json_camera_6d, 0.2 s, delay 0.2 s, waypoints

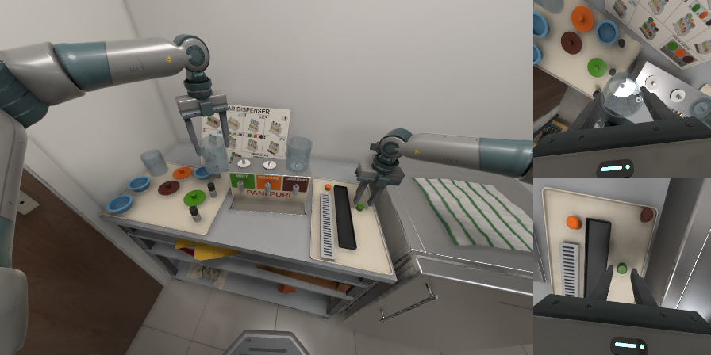R 374 92 688, 0 74 67, 98 13 -15, 41. L -180 -102 594, 0 74 67, 86 -33 37, 85. Base. Head 2 42. Camera 581, 0 -74 -67
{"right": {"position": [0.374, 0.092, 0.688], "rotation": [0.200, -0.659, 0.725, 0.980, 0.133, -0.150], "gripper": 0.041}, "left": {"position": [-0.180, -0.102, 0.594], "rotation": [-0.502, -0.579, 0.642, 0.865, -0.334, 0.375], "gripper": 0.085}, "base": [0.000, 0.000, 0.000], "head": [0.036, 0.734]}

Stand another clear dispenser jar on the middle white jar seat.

{"right": {"position": [0.374, 0.092, 0.688], "rotation": [0.208, -0.659, 0.723, 0.978, 0.143, -0.151], "gripper": 0.041}, "left": {"position": [-0.069, -0.128, 0.592], "rotation": [-0.506, -0.583, 0.635, 0.862, -0.341, 0.374], "gripper": 0.081}, "base": [0.000, 0.000, 0.000], "head": [0.036, 0.734]}
